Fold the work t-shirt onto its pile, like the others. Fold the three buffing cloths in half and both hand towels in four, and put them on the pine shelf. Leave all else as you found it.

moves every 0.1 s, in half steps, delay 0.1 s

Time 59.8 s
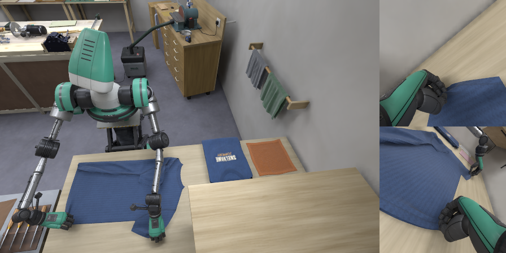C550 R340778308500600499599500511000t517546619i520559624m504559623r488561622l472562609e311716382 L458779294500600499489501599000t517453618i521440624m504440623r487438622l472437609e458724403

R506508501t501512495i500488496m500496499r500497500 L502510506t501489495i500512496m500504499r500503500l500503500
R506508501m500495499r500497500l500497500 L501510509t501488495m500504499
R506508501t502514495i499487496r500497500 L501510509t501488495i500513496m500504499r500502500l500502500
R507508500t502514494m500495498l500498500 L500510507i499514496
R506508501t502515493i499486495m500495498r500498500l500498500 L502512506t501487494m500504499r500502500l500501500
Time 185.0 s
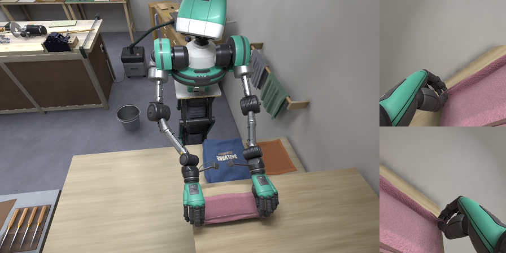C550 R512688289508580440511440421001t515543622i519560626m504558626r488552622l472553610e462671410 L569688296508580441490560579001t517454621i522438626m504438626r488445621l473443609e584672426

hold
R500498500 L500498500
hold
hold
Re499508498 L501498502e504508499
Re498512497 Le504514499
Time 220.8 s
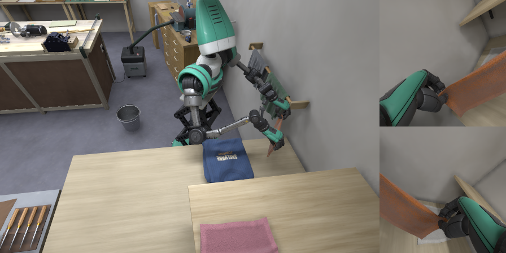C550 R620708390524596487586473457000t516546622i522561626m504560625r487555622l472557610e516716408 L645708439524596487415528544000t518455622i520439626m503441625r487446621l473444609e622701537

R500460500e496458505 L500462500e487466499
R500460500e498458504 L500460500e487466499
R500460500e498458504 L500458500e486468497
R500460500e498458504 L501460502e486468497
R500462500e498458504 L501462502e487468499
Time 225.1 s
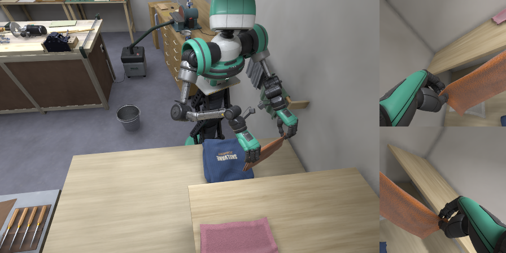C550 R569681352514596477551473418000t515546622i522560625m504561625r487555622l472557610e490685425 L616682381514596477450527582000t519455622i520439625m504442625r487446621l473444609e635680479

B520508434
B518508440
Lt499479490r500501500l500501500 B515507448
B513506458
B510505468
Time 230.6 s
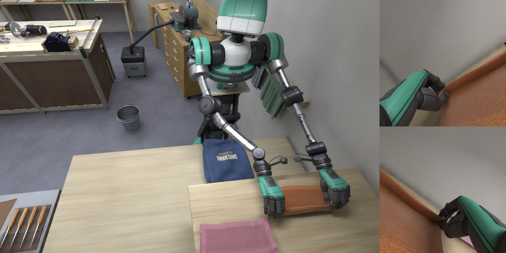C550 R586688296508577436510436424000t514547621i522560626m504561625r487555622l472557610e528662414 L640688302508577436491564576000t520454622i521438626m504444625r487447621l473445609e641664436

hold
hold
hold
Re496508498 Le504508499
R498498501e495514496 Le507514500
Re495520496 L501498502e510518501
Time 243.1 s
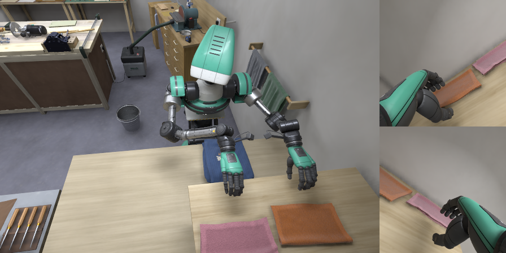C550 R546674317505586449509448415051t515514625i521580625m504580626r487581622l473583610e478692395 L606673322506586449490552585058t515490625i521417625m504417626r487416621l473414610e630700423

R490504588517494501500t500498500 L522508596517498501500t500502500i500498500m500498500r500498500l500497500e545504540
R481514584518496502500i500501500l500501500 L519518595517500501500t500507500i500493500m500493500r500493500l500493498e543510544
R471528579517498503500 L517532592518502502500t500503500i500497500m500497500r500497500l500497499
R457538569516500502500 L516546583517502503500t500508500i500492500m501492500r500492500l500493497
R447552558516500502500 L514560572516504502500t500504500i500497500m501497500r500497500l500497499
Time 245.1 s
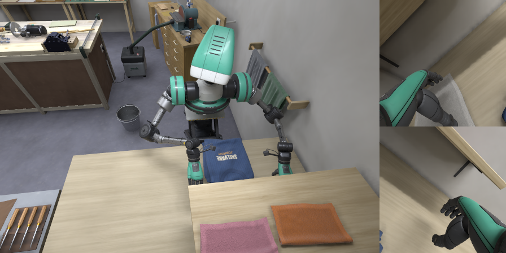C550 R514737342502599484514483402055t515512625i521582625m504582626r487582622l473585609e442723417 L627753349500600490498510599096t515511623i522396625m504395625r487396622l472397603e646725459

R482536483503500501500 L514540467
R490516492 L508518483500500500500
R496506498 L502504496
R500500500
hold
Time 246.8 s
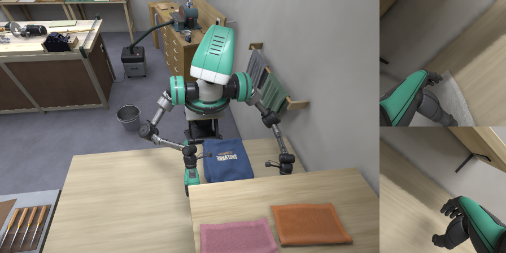C550 R511743339502599485514485402055t515512625i521582625m504582626r487582622l473585609e441724419 L630765341500600494498506600096t515511623i522396625m504395625r487396622l472397603e640727451

L506546484504500499500
L504536488
L501528494502500499500
L501514497
hold
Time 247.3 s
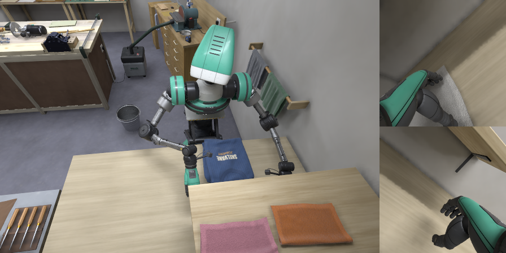C550 R511743339502599485514485402055t515512625i521582625m504582626r487582622l473585609e441724419 L631776337500600498499502600096t515511623i522396625m504395625r487396622l472397603e635729446

hold
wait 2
L501502502
hold
L500502500
L500502500
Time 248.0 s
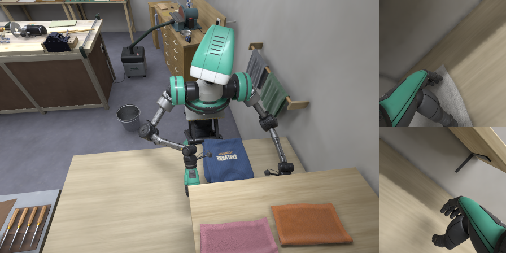C550 R511743339502599485514485402055t515512625i521582625m504582626r487582622l473585609e441724419 L632777337501600498498502600096t515511623i522396625m504395625r487396622l472397603e635729446

L500504500
hold
L500502500
L500502500
hold
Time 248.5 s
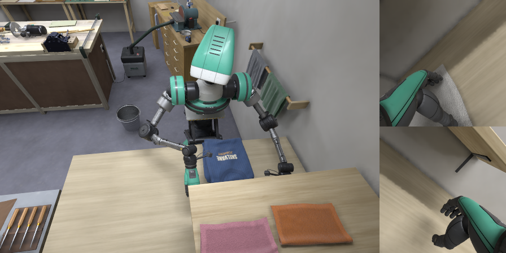C550 R511743339502599485514485402055t515512625i521582625m504582626r487582622l473585609e441724419 L632778337501600498498502600096t515511623i522396625m504395625r487396622l472397603e635729446

hold
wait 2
L500502500
hold
L498504501
hold
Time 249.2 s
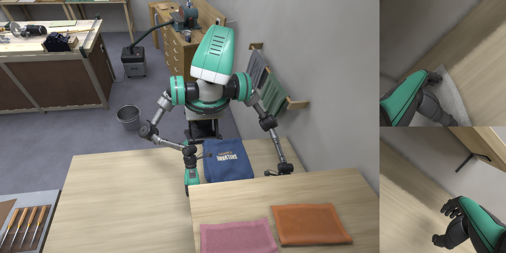C550 R511743339502599485514485402055t515512625i521582625m504582626r487582622l473585609e441724419 L632778337501600498498502600096t515511623i522396625m504395625r487396622l472397603e635730446

L500504500
hold
Lt500499500
hold
hold
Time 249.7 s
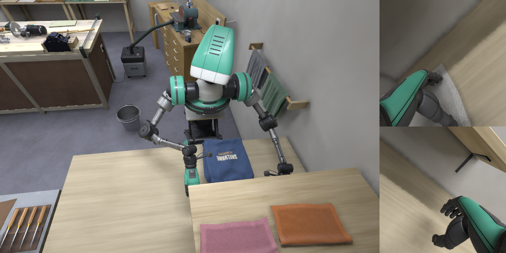C550 R511743339502599485514485402055t515512625i521582625m504582626r487582622l473585609e441724419 L632779337501600498499502600096t515511623i522396625m504395625r487396622l472397603e635730446

L498502497
L492502488
L484502479498498501500t501498501
L476502470t501497501
L469502468501498502500
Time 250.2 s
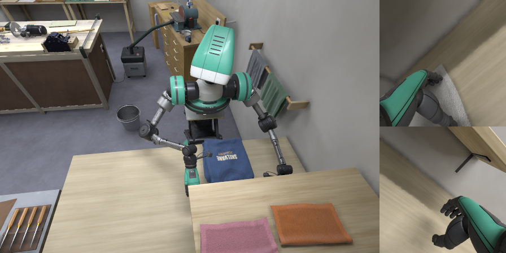C550 R511743339502599485514485402055t515512625i521582625m504582626r487582622l473585609e441724419 L629779334500600498498502600096t514513623i521396625m504395625r487396622l472397603e633730444

L466502470500498500500t502496501
L464502474
L460502479498498501500
L457502482498496501500t502497500
L457502485t502497500m500501501
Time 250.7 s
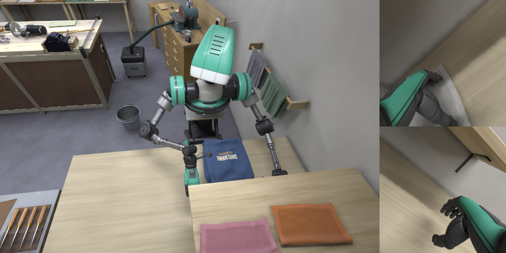C550 R511743339502599485514485402055t515512625i521582625m504582626r487582622l473585609e441724419 L620779326500600498496502600096t514510623i521396625m504395625r487396622l472397603e626729436

L455502486t503496501
L454502487500498500500
L460502490
L468504495
L480504499498498501500
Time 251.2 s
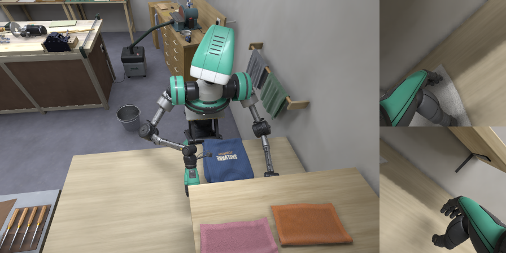C550 R511743339502599485514485402055t515512625i521582625m504582626r487582622l473585609e441724419 L609779323500600499494501600096t516508624i521396625m504396626r487396622l472397603e620729432

hold
L498504501
Lt502499500m500500499
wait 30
Lt503499500
hold
hold
hold
Lt501500500
hold
hold
hold
Lt501499500
hold
Lt500499500
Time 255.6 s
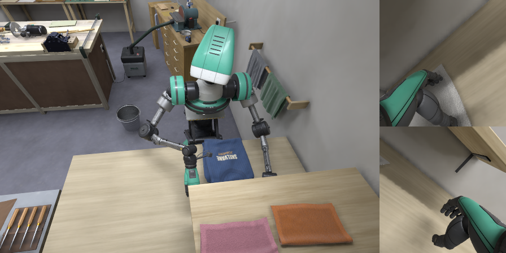C550 R511743339502599485514485402055t515512625i521582625m504582626r487582622l473585609e441724419 L607779323500600498493502600096t516507623i521396625m504396625r487396622l472397603e619729432

hold
Lm500500501
L497502499
L488502496
L474504493
L457504490500498500500
L446504487
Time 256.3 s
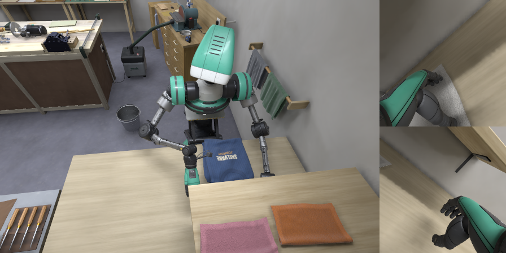C550 R511743339502599485514485402055t515512625i521582625m504582626r487582622l473585609e441724419 L603779322500600498493502600096t515508623i521396625m504396626r487396622l472397603e617729431

L442504485499498498500m501500500
L442504488
L441504491500498500500
L442504492500498500500
L442504492500498500500t502499500
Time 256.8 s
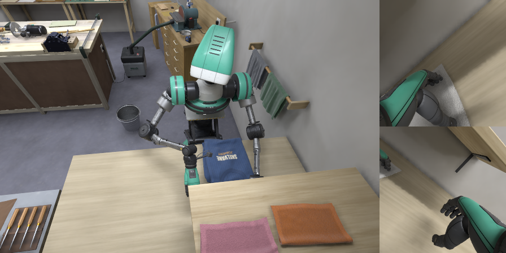C550 R511743339502599485514485402055t515512625i521582625m504582626r487582622l473585609e441724419 L587779318500600498491502600096t514508623i521396625m504395626r487396622l472397603e608729426

L441504493t503499500
L441504493
L441504493500498500500
L441504493i499500500m500501499
L442504492
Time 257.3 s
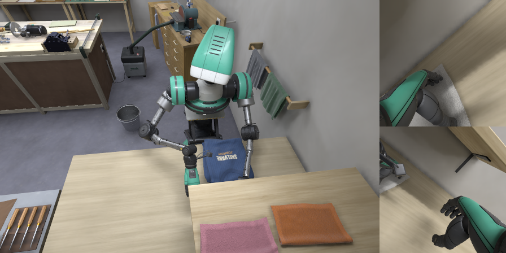C550 R511743339502599485514485402055t515512625i521582625m504582626r487582622l473585609e441724419 L572779316501600498490502599096t516507622i521396625m504395625r487396622l472397603e598727422

L442504492t502499501
L445504493498498501500i500501500
L456502495m500500501
L470504498
L484504498
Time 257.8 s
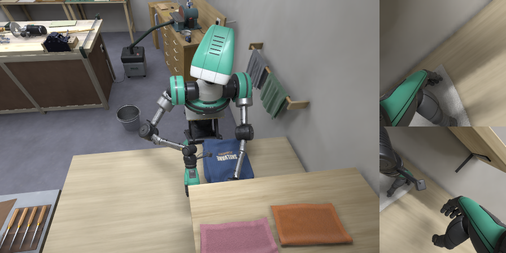C550 R511743339502599485514485402055t515512625i521582625m504582626r487582622l473585609e441724419 L558779314500600498489502599096t515508623i520396625m504396625r487396622l472397603e588723419

hold
hold
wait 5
R501502497502500499500 L501490502
R500506493 L505476504t502495502i500504501m500505500r501504500l500503502e526500500
R505514485504502499500 L514460507498498501500t500497502
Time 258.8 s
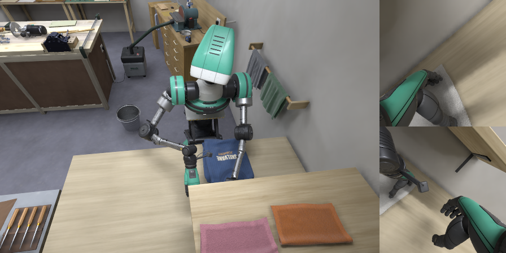C550 R511743339502599485514485402055t515512625i521582625m504582626r487582622l473585609e441724419 L557778314500600498489502599096t516507623i521396625m504396625r487396622l472397603e587722419

R510522479506502501500 L528450510t498495502i500505501m500502500r500502500l500501501
R517526475506500501500 L542458513500498500500t498497500i501505500m500505500r500505500l500503501
R521526470504500499500 L552468514t499496499i501507500m500505500r500507500l500505502
R525526469504500499500 L556478513501498502500t499499499i500504500m500505500r500505500l500505502
R528526470503500501500 L561484513t500498500i500504500m500505500r500505500l500505502
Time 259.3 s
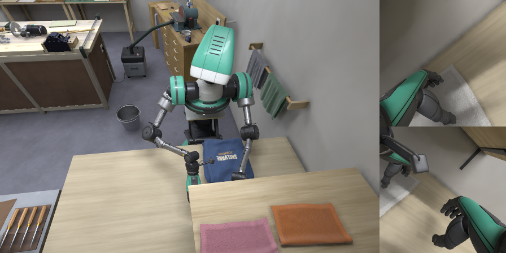C550 R515749333502600490513490401055t515512625i521582625m504582626r487582622l473585609e447725416 L566767317500600497488503599082t515501625i521405626m504403625r488403622l472404607e598725421

R532526469503500501500 L563490512502498499500t500496500i500504500m500505500r500505500l500503501
R539526468503500501500 L563496509i500504500m500505500l500503501
R543524467503500501500 L562498507t500497500i500504500m500505500r500505500
R547522467 L562500507t500496500i500504500m500505500r500505500l499501500
R551520469500500500500 L559500507t500496500i500504500m500505500r500505500l499500499e538498514
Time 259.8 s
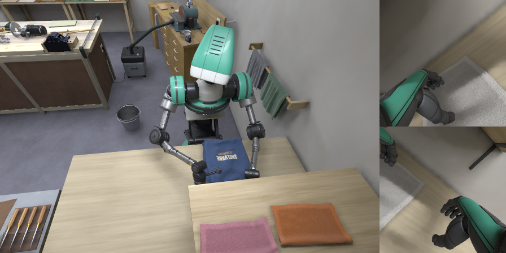C550 R524757325501600494513494401055t515512625i521582625m504582626r487582622l473585609e459726410 L583765320500600498486502599071t515497625i521411626m504411625r488410622l473413610e609727425

R553520472500500500500 L557500506i500504500m500505500r500505500l499500499
R555520474502500499500 L554498505t500496500i500504500l499498499
R555522478503500501500 L551500505t500496500l499493498
R555524481 L550504503t500498500i500501500
R555524481500500500500 L550510503t500491500i500505500m500503500
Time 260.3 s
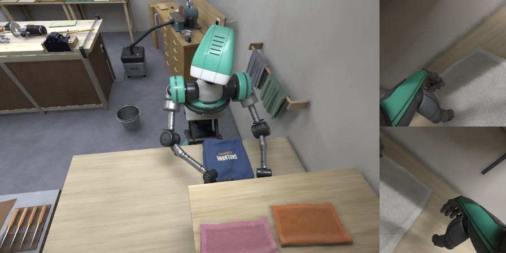C550 R539763317501600497514497401055t515512625i521582625m504582626r487582622l473585609e476723405 L598765321500600498486502599059t515491625i521417626m504417625r488417622l473416611e617727428

R557526484 L545518504t500499500i500501500m500501500l500501499
R554526488500500500500 L542524501500498500500i500499500l500503500
R545522492500498500500 L532524501m500499500l500505500
R533516495e538476496 L523516499m500499500l499498499
R515506497500500500500 L512508500l499496498
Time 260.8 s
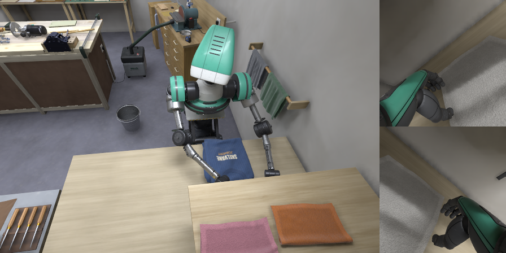C550 R553770314500600498514498401055t515512625i521582625m504582626r487582622l473585609e494717404 L609770322500600498485502599055t515488625i521418626m504418625r488417622l474419611e621727431

Ll499495498
R500500500 Ll499496498
Ll499496498
Ll499496498
R501500502 L500502500l499496498
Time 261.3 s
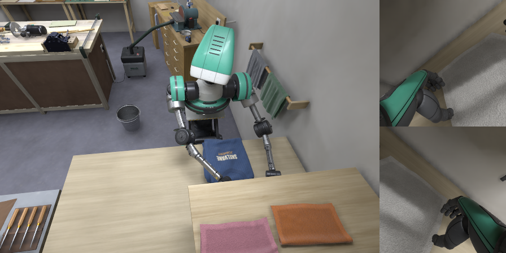C550 R555771313500600498514498401055t515512625i521582625m504582626r487582622l473585609e497715404 L611772322500600498485502599056t515489625i521418626m504418625r488417622l474419611e621727431

R500512500 L500510500l499496498
R500524500e502496499 L498520501l499496498
R501528502e502494496 L499524498l499496498
R500524500e504496499 L499524498l499497498
R502512499499500498500e506496501 L497512499l499497498
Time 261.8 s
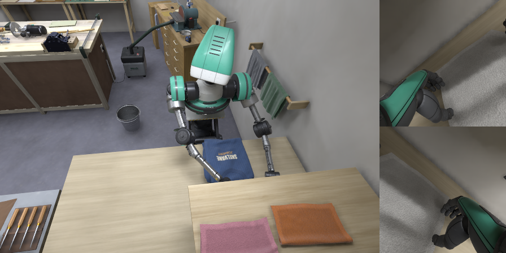C550 R555775313500600498514498401055t515512625i521582625m504582626r487582622l473585609e498714404 L611775322500600498485502599056t515489625i521418626m504418625r488417622l473418611e620728431

Ll499497498
Ll499496498
L501502502l499496498
Ll499496498
Ll499497498
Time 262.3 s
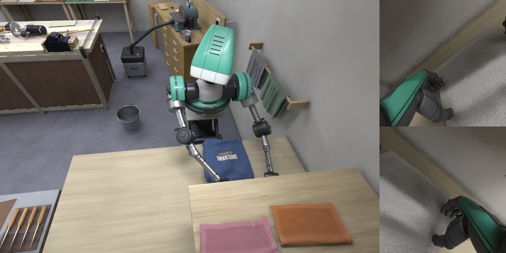C550 R556777313501600498514498401055t515511625i521582625m504582626r487582622l473585609e498714404 L611777322500600498485502599056t515489625i521418626m504418625r488417622l473418611e620728431

R500502500 Ll499497498
R498504501 L500502500l499497498
R500506500 L500504500l499496498
R500508500 L499506498l499496498
L500506500l499496498
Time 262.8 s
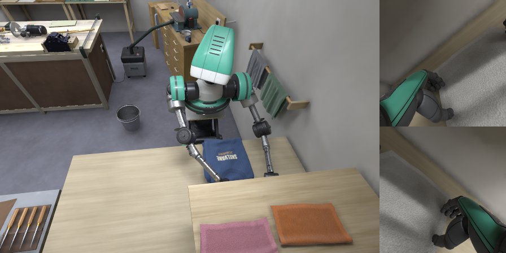C550 R556777313501600498514498401056t515511625i521582625m504582626r487582622l473585609e499714404 L611778322500600498485502599056t515489625i521418626m504418625r488417622l473419611e619728431

L500506500l499496498
L500508500l499496498
R498508501m500501500 Ll499497498
Ll499497498
Rt501500500 L500508500l499497498
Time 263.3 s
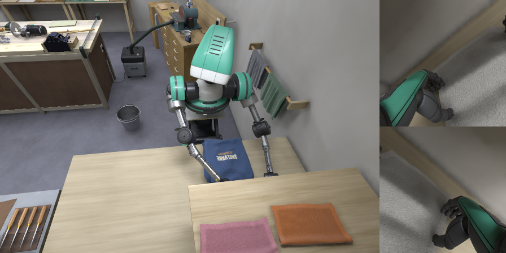C550 R556777313501600498515498401055t514512624i521582625m504582626r487582622l473585609e499713404 L611778322500600498485502599056t515489625i521417626m504418625r488417622l473418611e619728431

Ll499496498
Ll499496498
R499508498 Ll499496498
Rt502499500m500500499 Lt501499500l499497498
Ll499497498
Rt501503500i500498500m500499500r500495500l500496500 Lt501496500i500502500m500501500r500505500l499496498
Rt501511499i500495499m500497500l500494500 Lt501488499i500506499m500503499r500506500l499502498
Rt501518498i500491499m500495500 L502508499t502479497i500510499m500506499
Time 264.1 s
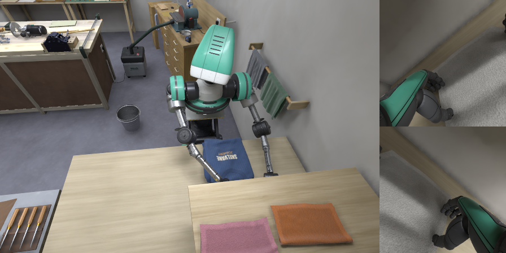C550 R556777313501600498515498401055t515512624i521582625m504582625r487581622l473583610e499713404 L611779322500600498485502599056t515489624i521418626m504418625r488418622l473419611e619728431

Rt501519497i500491499m500494499r500497500l500497500 L502510499t502479497i500511499m500507499r500504500l500505498
R499508498t501517497i500490499m500493499r500495500l500496500 Lt501484497i500509499m500507499r500505500l500505499
Rt501507499m500494500r500494500l500494500 Lt500495500m500506500r500507500l500506500
R498508501t500500501i500496500r500494500l500494500 Lt499502501i500503500r500507500l500506500
Rt499496502m500498501r500494500l500495500 Lt499504502m500503501r500506500l500505500
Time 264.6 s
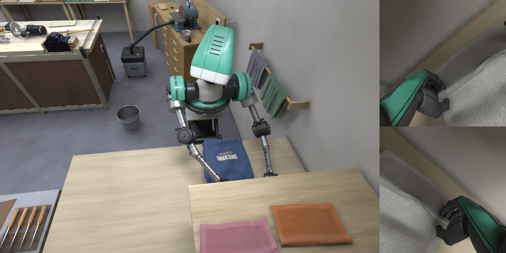C550 R556778313501600498514498401024t516533621i521570624m504573624r487573622l473575609e499714404 L611779321500600498486502599024t516467622i521430624m504427624r488427622l473426609e619728431

Rt499495502m500498501l500496500 L501508502t499505502l500504500
Rt499494502i500500501r500497500l500497500 Lt499505501r500503500l500503500
R498510501r500497500l500497500 L501510502m500502500r500503500l500503500
Lt500505501i500500501
R498510501t500495501r500499500l500499500 Lt500505501m500501500r499500500l500501500
